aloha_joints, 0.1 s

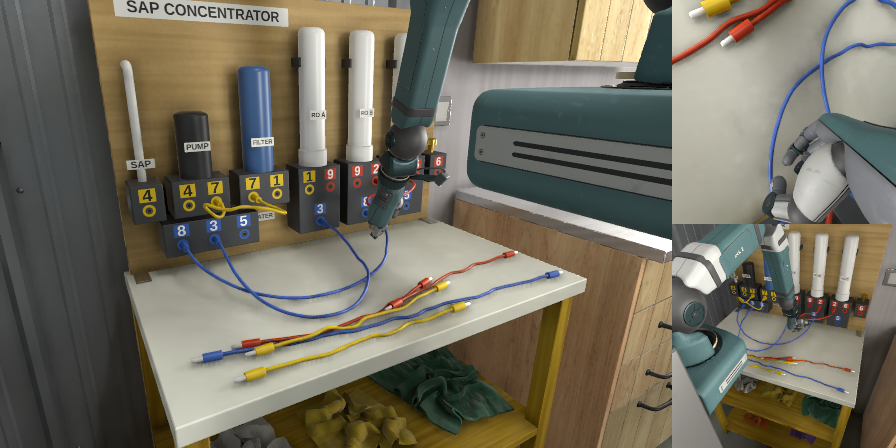R joints 8 64 99 -11 -121, 631 -112 88, 58 -60 -55, 2 69 -72, 8, tips 18 30 107, 18 64 108, 7 44 74. Torso joints 877. Camera -136 478 404, 82 -48 -32, -51 -86 1
[0.131, 1.109, 1.721, -0.194, -2.108, 0.09, 0.018, 0.030, 0.107, 0.018, 0.064, 0.108, 0.007, 0.044, 0.074, 0.877]

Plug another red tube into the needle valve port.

[0.152, 1.072, 1.855, -0.326, -1.964, 0.09, 0.018, 0.030, 0.107, 0.018, 0.064, 0.108, 0.007, 0.044, 0.073, 0.877]
